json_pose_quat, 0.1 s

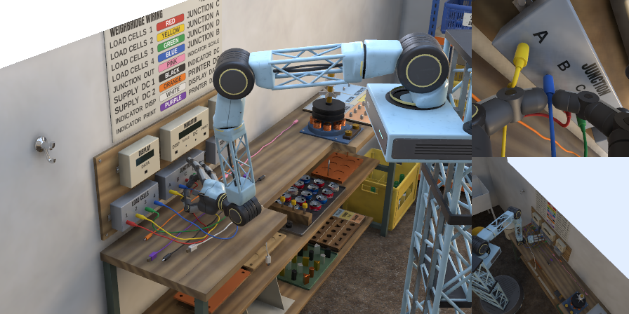R 719 -268 893, 70 -70 -12, -34 -48 81, 4, tips 0 -15 160, 30 91 178, 0 12 162, -30 91 178. Base. Camera 536 1766 2041, 1 -89 -45, -100 -1 1
{"arm": {"position": [0.719, -0.268, 0.893], "rotation": [0.505, 0.747, 0.059, 0.428], "gripper": 0.004, "thumb": [0.000, -0.015, 0.160], "index": [0.030, 0.091, 0.178], "middle": [0.000, 0.012, 0.162], "ring": [-0.030, 0.091, 0.178]}, "base": [0.000, 0.000, 0.000]}

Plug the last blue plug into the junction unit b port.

{"arm": {"position": [0.720, -0.268, 0.892], "rotation": [0.506, 0.747, 0.059, 0.428], "gripper": 0.000, "thumb": [0.000, -0.001, 0.151], "index": [0.030, 0.092, 0.177], "middle": [0.000, -0.009, 0.149], "ring": [-0.030, 0.092, 0.177]}}
